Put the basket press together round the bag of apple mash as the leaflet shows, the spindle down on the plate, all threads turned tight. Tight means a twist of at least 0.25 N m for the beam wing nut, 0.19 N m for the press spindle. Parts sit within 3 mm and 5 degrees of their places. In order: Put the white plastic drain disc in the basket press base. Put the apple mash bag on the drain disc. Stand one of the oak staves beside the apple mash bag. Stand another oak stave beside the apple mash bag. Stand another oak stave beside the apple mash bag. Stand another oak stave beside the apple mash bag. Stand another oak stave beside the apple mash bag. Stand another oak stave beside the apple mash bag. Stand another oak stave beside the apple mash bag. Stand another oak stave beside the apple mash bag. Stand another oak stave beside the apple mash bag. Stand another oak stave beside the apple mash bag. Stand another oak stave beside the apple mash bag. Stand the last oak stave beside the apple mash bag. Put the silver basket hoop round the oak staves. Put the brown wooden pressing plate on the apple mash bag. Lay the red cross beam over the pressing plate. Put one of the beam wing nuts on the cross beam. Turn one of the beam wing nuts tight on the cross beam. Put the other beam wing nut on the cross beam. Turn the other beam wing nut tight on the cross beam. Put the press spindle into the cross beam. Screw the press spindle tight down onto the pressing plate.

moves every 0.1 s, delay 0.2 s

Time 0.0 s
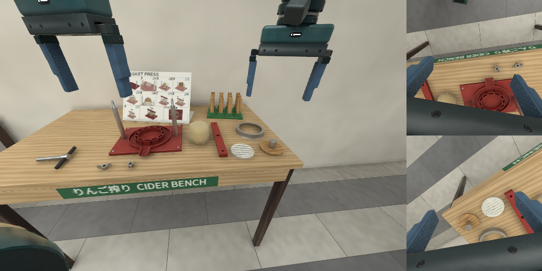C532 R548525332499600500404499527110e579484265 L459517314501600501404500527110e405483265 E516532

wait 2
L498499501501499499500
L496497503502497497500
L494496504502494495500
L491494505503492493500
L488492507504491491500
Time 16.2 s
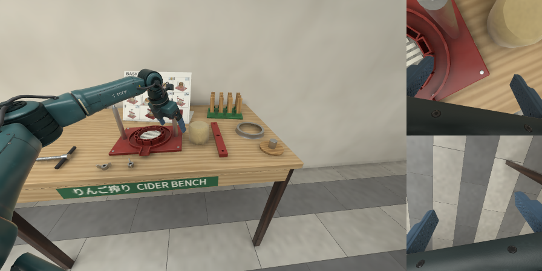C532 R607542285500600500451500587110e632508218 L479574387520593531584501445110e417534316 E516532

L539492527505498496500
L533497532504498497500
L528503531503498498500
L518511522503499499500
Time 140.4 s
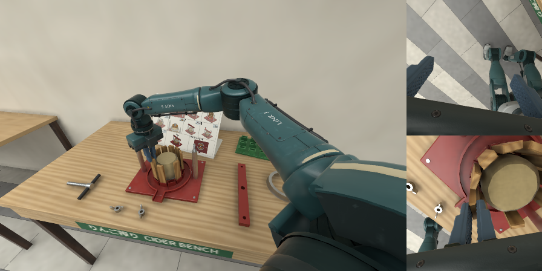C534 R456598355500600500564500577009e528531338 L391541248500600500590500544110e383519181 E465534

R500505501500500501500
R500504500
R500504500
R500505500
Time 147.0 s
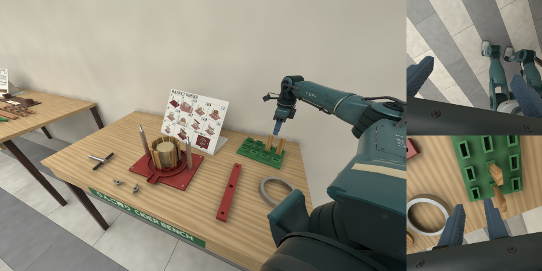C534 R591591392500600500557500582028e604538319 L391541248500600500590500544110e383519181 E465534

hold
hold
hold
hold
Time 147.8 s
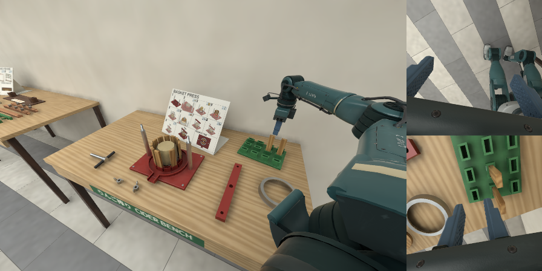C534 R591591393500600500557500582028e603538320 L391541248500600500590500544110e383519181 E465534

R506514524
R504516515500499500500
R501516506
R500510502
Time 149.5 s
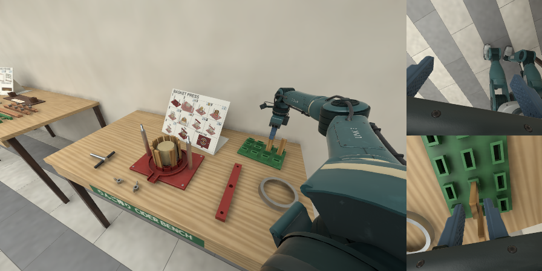C534 R594606404500600500556500583027e591541330 L391541248500600500590500544110e383519181 E465534

hold
hold
hold
R500498500
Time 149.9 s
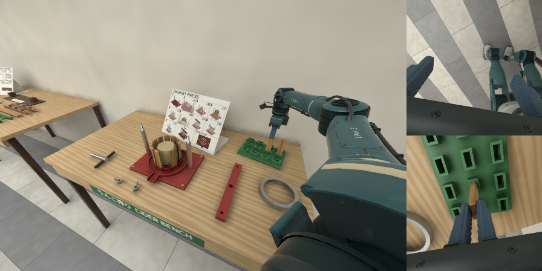C534 R594606404501600500556500583009e591541330 L391541248500600500590500544110e383519181 E465534

R500488500
R498477500
R488473498500499500500
R474476497500498500500
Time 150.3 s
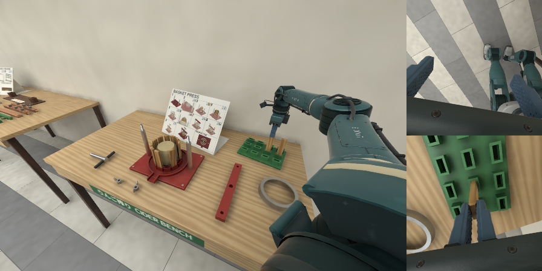C534 R594601404501600500556500583009e591539329 L391541248500600500590500544110e383519180 E465534

R460480495500496500500
R451484494500494500500
R447486493500493500500
R446488494499492501500e488491506
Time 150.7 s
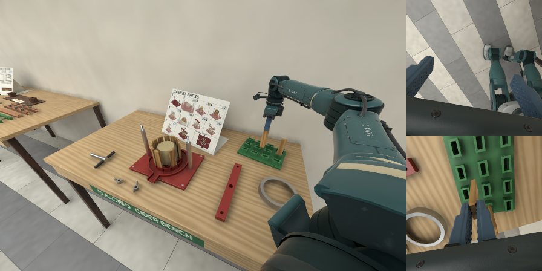C534 R578592402501600501551499586009e592536328 L391541248500600500590500544110e383519181 E465534

R445488494499492501500
R445488493500491500500
R445489493500491500500
R446489493500491500500
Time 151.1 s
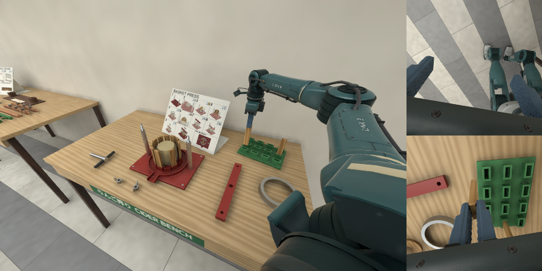C534 R555586399501600500540500591009e586532331 L391541248500600500590500544110e383519181 E465534

R446489493500490500500
R446489493500490500500
R446489493500490500500
R446489493500490500500
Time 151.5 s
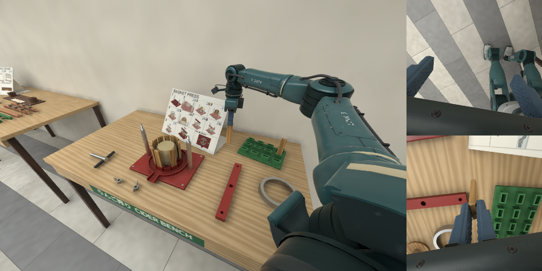C534 R531582396501600500527499596009e575529336 L391541248500600500590500544110e383519181 E465534

R446489491500490501500
R446489489500490501500e465490505
R447488487500490500500
R447488486500491500500
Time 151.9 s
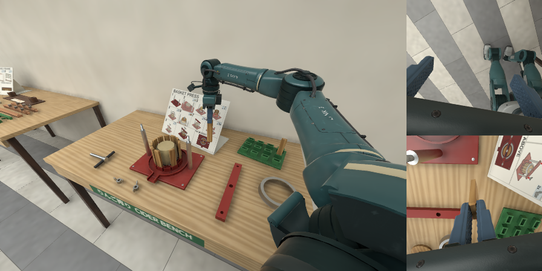C534 R508577393500600500512500599009e560526339 L391541248500600500590500544110e383519181 E465534

R449489483500491500500
R450489480500491500500
R450489477500492500500
R452491475500493500500
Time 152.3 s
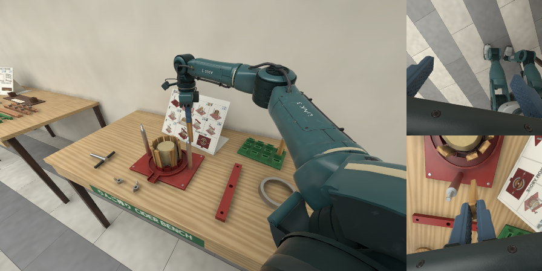C534 R485572385501600500498500600009e544524339 L391541248500600500590500544110e383519180 E465534

R455494475500494501500
R460498477500495501500
R474507485500497500500
R487513492
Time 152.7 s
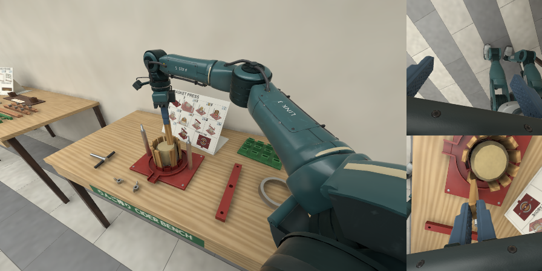C534 R464570374500600500488500599009e529522337 L391541248500600500590500544110e383519181 E465534

R496510498
R499504500
R500500500
hold
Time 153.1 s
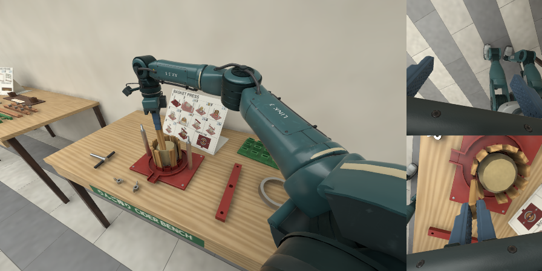C534 R462573373500600500488500599009e527524336 L391541248500600500590500544110e383519181 E465534

R501501500
R501510499
R501520498
R501528499
R501533500
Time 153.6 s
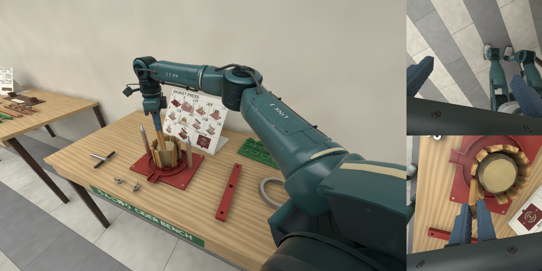C534 R462576373500600500488500599009e528526337 L391541248500600500590500544110e383519181 E465534

R500535500
R500535500e502512501
R500529500
R500521500
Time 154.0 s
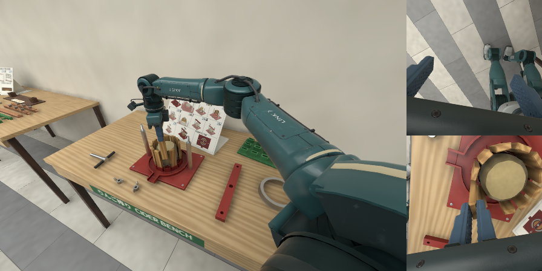C534 R463590372501600500488500599009e529532338 L391541248500600500590500544110e383519180 E465534

R500511500
R500503500
hold
hold
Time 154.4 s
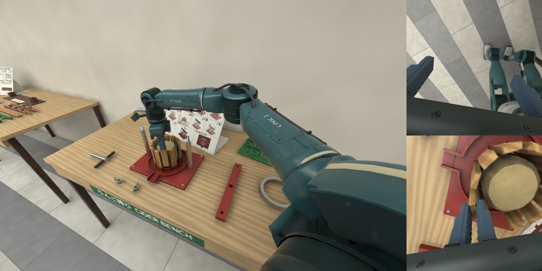C534 R463598372500600500488500599009e529534338 L391541248500600500590500544110e383519181 E465534

R500500500
R500502500500501499500
R501504501500501498500
R501505500
R500505500
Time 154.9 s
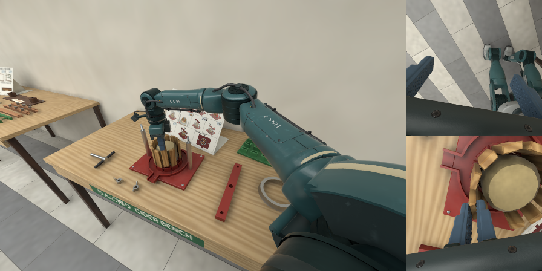C534 R463599373502600500489500599009e528535338 L391541248500600500590500544110e383519181 E465534

R500505500
R500505500
R501506500
R501505500
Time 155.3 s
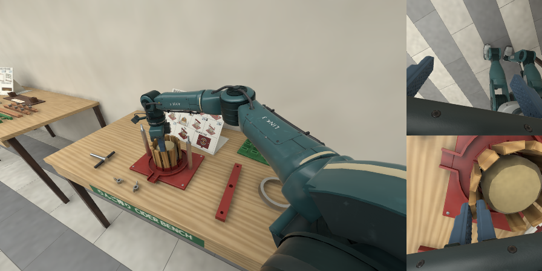C534 R463601373502600500489500599009e528536338 L391541248500600500590500544110e383519181 E465534

R500505500
R500505500
R500505500
R501505500
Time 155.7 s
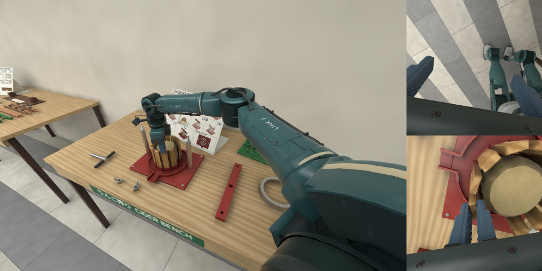C534 R463603373502600500489500599009e527537338 L391541248500600500590500544110e383519181 E465534

R501506500
R501505500
R500503500
hold
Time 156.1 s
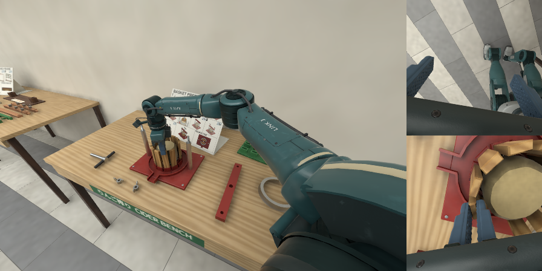C534 R463605372502600500489500599009e527538338 L391541248500600500590500544110e383519181 E465534

hold
R501501500500500500513
hold
hold
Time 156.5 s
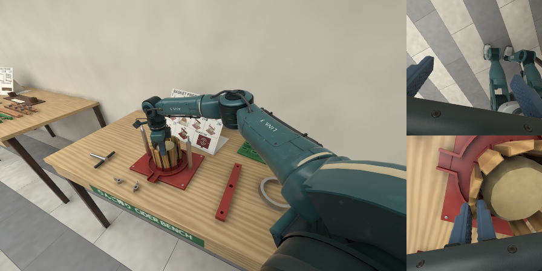C534 R463605373502600500489500599014e527538338 L391541248500600500590500544110e383519181 E465534

hold
R500493501
R500481501
R508473506500502500500
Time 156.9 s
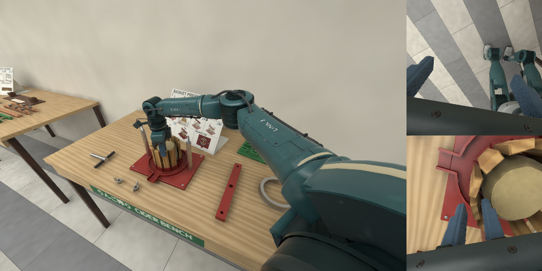C534 R463605373502600500489500599022e528538338 L391541248500600500590500544110e383519181 E465534

R521473515500503500500
R533479525500504500500
R540487530500505500500
R543495531500506500500
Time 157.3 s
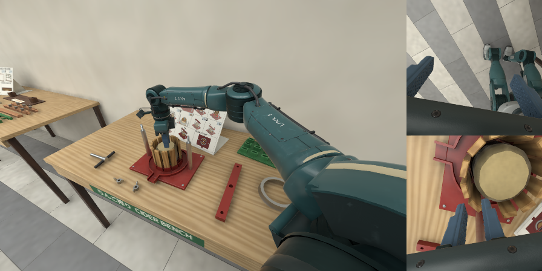C534 R471594379502600500493500600022e534533339 L391541248500600500590500544110e383519181 E465534

R544499531500506500500
R546500529500507500506
R548501524500507500500
R550501520500508500500
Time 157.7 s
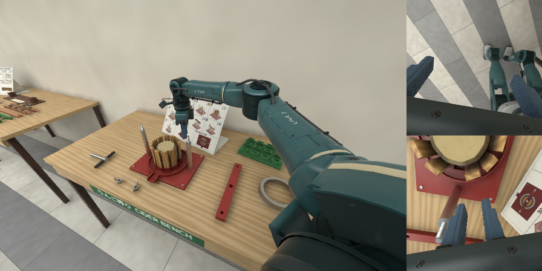C534 R490593392501600500502500600025e544533341 L391541248500600500590500544110e383519181 E465534

R551500516500508500500
R552500512500508500500
R554501508500509500500e537497495
R554501505500509500500
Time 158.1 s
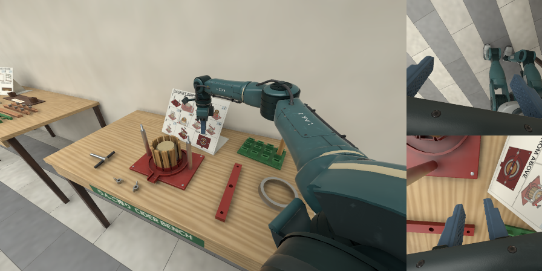C534 R515593399501600500516500599028e559534341 L391541248500600500590500544110e383519181 E465534

R554500502500509500500
R554500500500509500500
R554501498500509500500
R554501497500508500500
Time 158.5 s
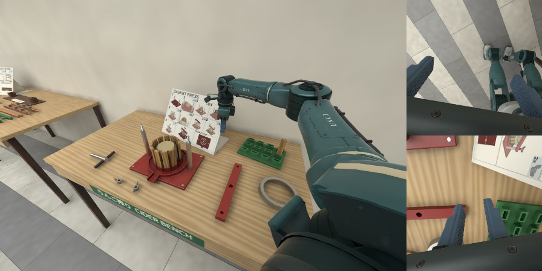C534 R539593400501600500529500596028e575534337 L391541248500600500590500544110e383519181 E465534

R554501497500508500500
R554500498500508500500
R554501498500508500500
R554501497500508500500
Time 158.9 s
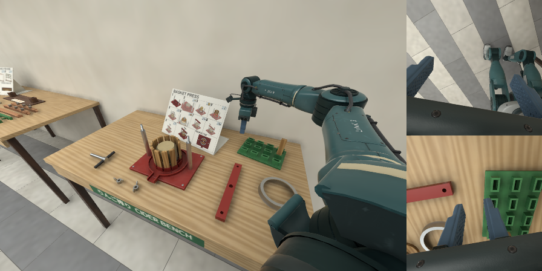C534 R559594399500600500539500592028e589535330 L391541248500600500590500544110e383519181 E465534

R554501497500508500500
R554501498500507500500
R554502498500506500500
R552504497500506500500
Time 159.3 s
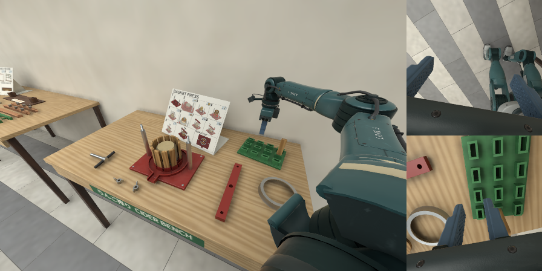C534 R586594397500600500550500586028e598537324 L391541248500600500590500544110e383519181 E465534

R550506497500505500500
R540510498500504499500
R523515499
R509514500
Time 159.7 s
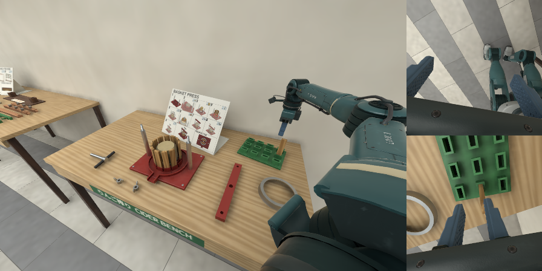C534 R605597396500600500556500583028e601539321 L391541248500600500590500544110e383519181 E465534

R502507501
hold
hold
hold
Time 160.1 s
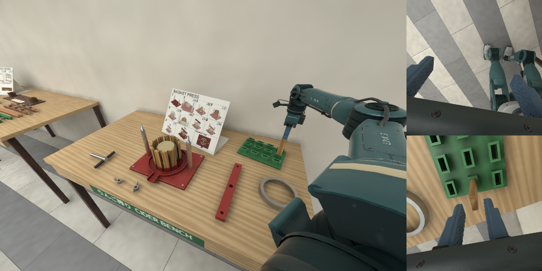C534 R606600396500600500556500583028e601540322 L391541248500600500590500544110e383519181 E465534

R499506500
R498512499500501501500
R499513499
R500511499
R500507500
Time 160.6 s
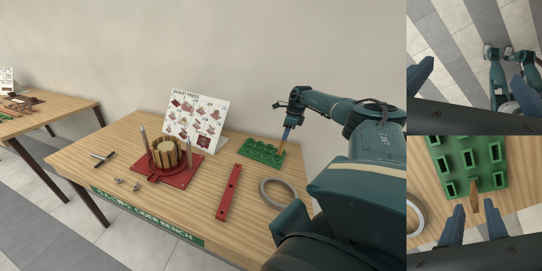C534 R606604396500600500557500582028e601541322 L391541248500600500590500544110e383519181 E465534

hold
hold
R500500500500500500472
hold
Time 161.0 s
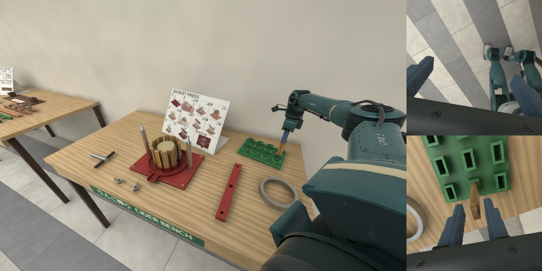C534 R606606396500600500557500582028e601541322 L391541248500600500590500544110e383519181 E465534

hold
hold
hold
hold
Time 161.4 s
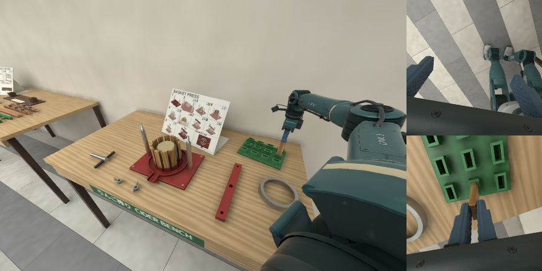C534 R606606396500600500557500582009e601541322 L391541248500600500590500544110e383519181 E465534

R500498500
R500488500
R499477500
R491473501501501500500
R480474502500504500500
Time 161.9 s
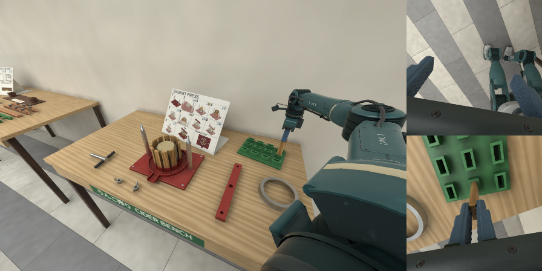C534 R606603396500600500557500582009e602540321 L391541248500600500590500544110e383519180 E465534

R465481502500507500500e496493502
R452488503500510500500e493493506
R447491503500513500500e489492509
R447491502499514500500e486493511
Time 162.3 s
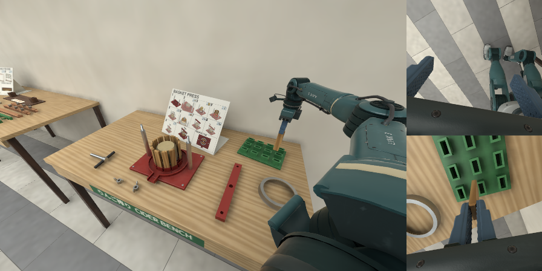C534 R591593397500600501565500576009e600538322 L391541248500600500590500544110e383519181 E465534

R447491502500515500500
R447492502500516500500
R446491502500517501500
R447491501500518501500
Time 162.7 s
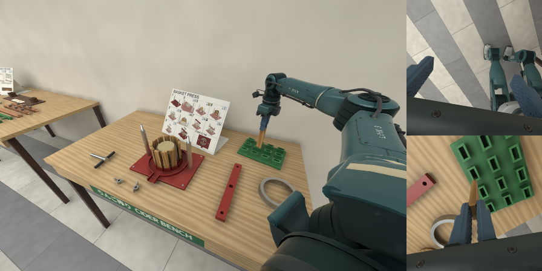C534 R568589398500600501580500560009e594535327 L391541248500600500590500544110e383519180 E465534

R447491498500518500500
R447491497500518500500
R448491496500519500500
R448491494500519500500e473490510
